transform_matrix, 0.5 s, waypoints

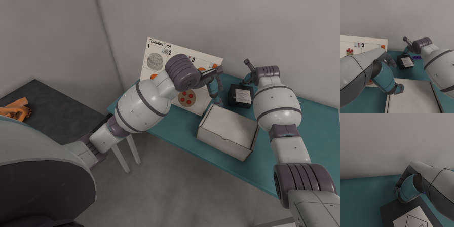R 967 20 60, 19 45 -87, 91 -41 -1, 0, tips 26 54 147, 25 66 155, 9 55 85. L 631 88 215, 15 -55 -82, -96 -28 1, 42, tips 21 -21 153, 22 -112 154, 8 -54 93. Base. Head 29 50. Camera 122 37 674, 56 31 -77, 48 -88 0
right matrix: 0.363 0.912 0.189 0.967 0.793 -0.409 0.451 0.020 0.489 -0.014 -0.872 0.060; gripper: 0.000; thumb: 0.026 0.054 0.147; index: 0.025 0.066 0.155; middle: 0.009 0.055 0.085
left matrix: 0.230 -0.961 0.150 0.631 -0.787 -0.275 -0.552 0.088 0.572 0.009 -0.820 0.215; gripper: 0.042; thumb: 0.021 -0.021 0.153; index: 0.022 -0.112 0.154; middle: 0.008 -0.054 0.093
base: 0.000 0.000 0.000
head: 0.503 0.881

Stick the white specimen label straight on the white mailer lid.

right matrix: 0.359 0.913 0.195 0.964 0.794 -0.408 0.451 0.019 0.491 -0.007 -0.871 0.058; thumb: 0.021 0.043 0.149; index: 0.026 0.069 0.156; middle: 0.009 0.055 0.079
left matrix: 0.230 -0.961 0.151 0.630 -0.788 -0.275 -0.551 0.088 0.572 0.008 -0.820 0.215; gripper: 0.033; thumb: 0.021 -0.024 0.153; index: 0.022 -0.101 0.154
